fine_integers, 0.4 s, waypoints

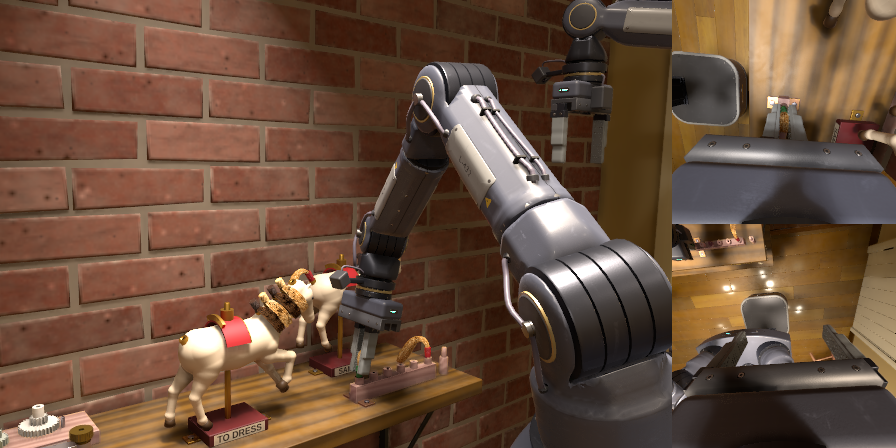R 331 -219 424, 0 0 -100, 0 -100 0, 110. L 525 94 61, 0 21 -98, 100 0 0, 10. Base. Camera -218 725 423, 79 -61 -12, -61 -79 2
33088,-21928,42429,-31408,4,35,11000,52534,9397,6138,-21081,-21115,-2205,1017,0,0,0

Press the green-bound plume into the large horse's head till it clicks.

33089,-21934,42430,-31416,5,34,11000,53140,8240,21100,-21344,-21367,-1737,0,2,-3,1
